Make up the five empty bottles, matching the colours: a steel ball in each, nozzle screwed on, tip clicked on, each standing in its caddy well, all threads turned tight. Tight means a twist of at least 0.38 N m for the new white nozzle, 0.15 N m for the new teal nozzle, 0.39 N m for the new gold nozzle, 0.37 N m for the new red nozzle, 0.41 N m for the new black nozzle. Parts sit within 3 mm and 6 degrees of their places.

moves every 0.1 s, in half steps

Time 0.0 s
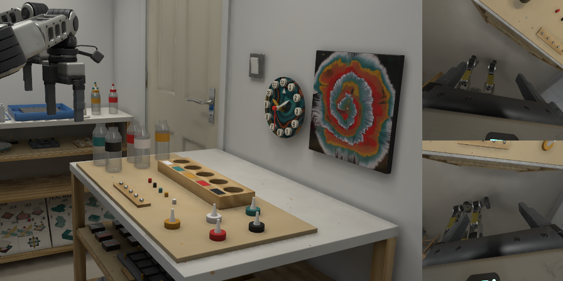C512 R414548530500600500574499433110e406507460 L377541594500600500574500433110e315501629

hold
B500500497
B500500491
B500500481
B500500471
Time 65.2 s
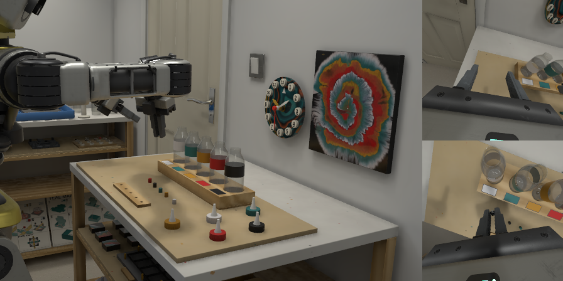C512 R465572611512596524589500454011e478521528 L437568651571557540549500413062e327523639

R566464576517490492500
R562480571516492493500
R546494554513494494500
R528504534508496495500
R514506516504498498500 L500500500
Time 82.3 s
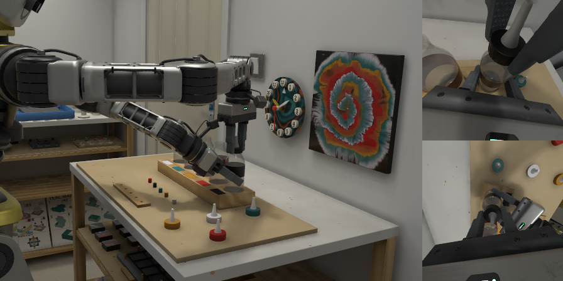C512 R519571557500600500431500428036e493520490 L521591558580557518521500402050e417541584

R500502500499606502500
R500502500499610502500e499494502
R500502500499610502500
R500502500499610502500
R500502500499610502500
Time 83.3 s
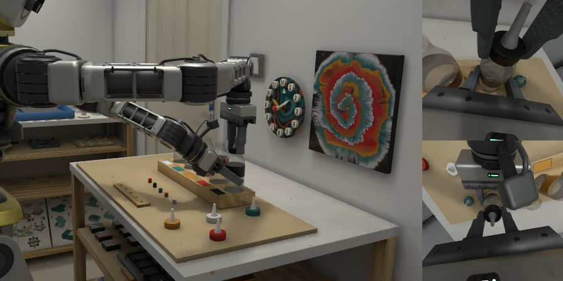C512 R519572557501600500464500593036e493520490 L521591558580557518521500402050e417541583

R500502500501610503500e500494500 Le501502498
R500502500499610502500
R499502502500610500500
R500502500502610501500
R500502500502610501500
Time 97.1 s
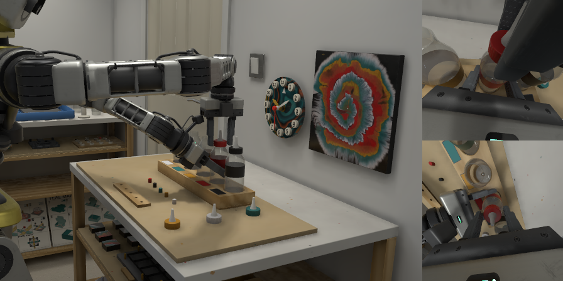C512 R509571575500600500590500544047e490518505 L511591576579557523529500404050e410540602

R502502501500388500500
R503500499500388500500
R500500500501388498500
R500500500501388498500
R502500501500388500500
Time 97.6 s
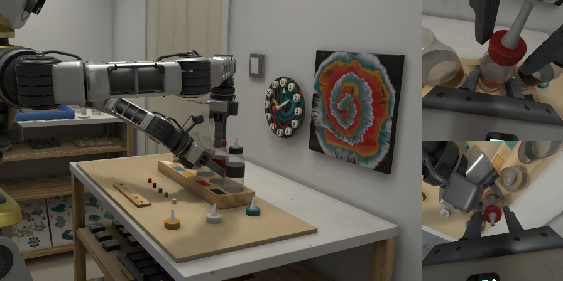C512 R509571575500600500508500600047e490519505 L511591576579557523529500404050e410540602

R502500501500388500500
R500500500500388500500
R501502498500388500500
R500502500500388500500
R502500501500388500500
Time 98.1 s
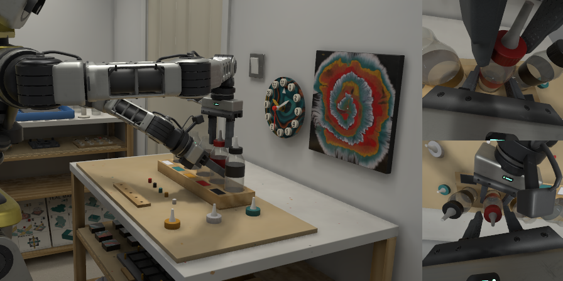C512 R509571575500600500418500557047e490519505 L511591576579557523529500404050e410540602

R502500501502388501500
R500502500502388501500
R500502500501388498500
R500500500501388498500
R502500501500388500500
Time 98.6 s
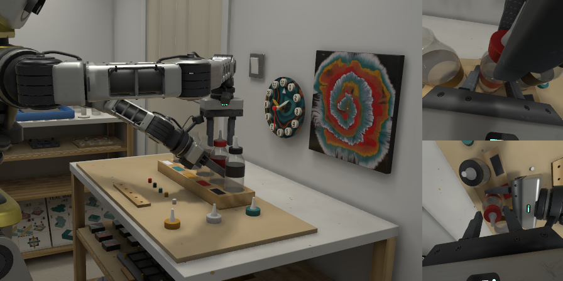C512 R509571575500600500409500458047e490519505 L511591576579557523529500404050e410540602

R502500501500388500500
R500502500500412500500
R501502498500458500500
R500500500500490500500
R502500501
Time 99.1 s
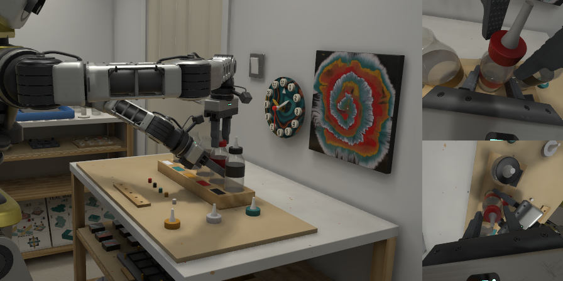C512 R509571575500600500450500414047e490520505 L511591576579557523529500404050e410540602

R502500501500500500478
hold
hold
hold
R500502500500524500500
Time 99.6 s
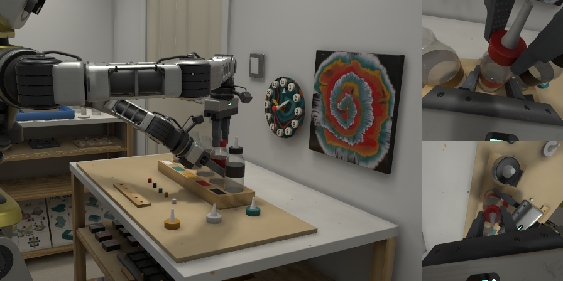C512 R509571575500600500448500415036e490520505 L511591576579557523529500404050e410540602

R500502500500568500500e501492503
R500502500500598500500
R502502501499608502500
R502502501499610502500
R500502500500610500500
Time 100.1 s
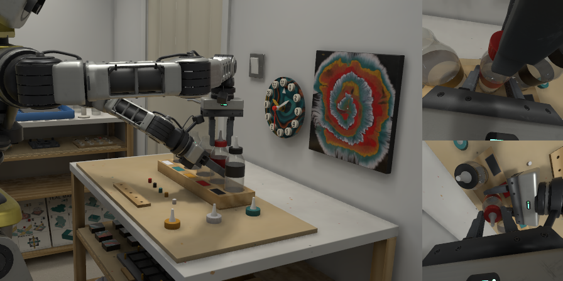C512 R509571575500600500401500489036e490519506 L511591576579557523529500404050e410540602

R500502500500610500500
R502502501500610500500
R502502501499610502500
R502502501500610500500
R502502501500610500500
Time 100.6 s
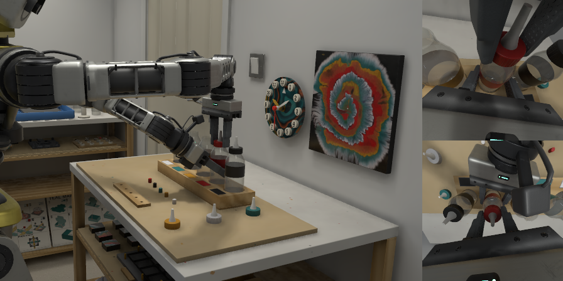C512 R509572575500600500439500579036e490519505 L511591576579557523529500404050e410540602

R502502501502610501500
R502502501502610501500
R502502501500610500500
R502502501500610500500 L500506500
R502502501502610501500e500492496
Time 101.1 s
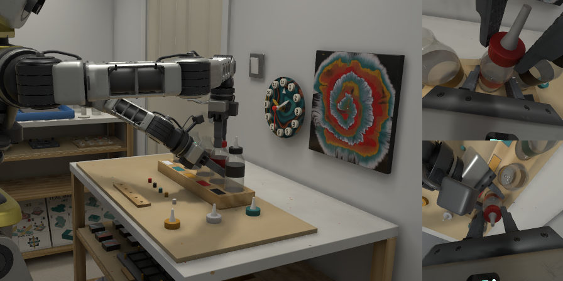C512 R509572575500600500535500594036e490519506 L511591576579557523529500404050e410540602

R502502501502610501500
R502502501500610500500
R502502501500586500500
R502502501502544501500
R500500500502516501500
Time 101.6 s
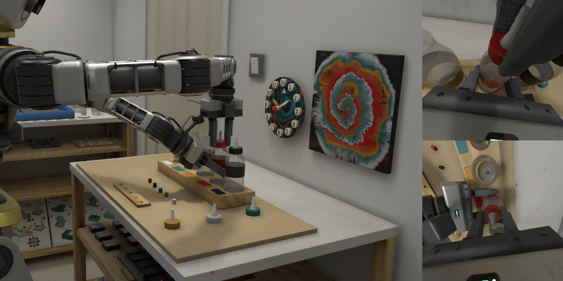C512 R509572575500600500585500552036e490518506 L511591576579557522526500404050e410540602

hold
hold
R500502500500506500514 L499506502499494502511
hold
L500502500
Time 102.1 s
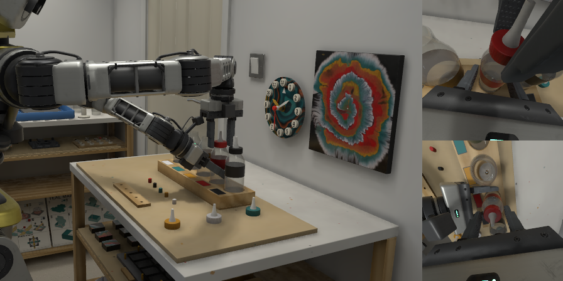C512 R509572575500600500587500550050e490518505 L511592576579557523528500404061e410541602

hold
R499492502 L499498497
R499480502 L495494497
R500462500500496500503 L484488495
R499442497500488500500 L474482493
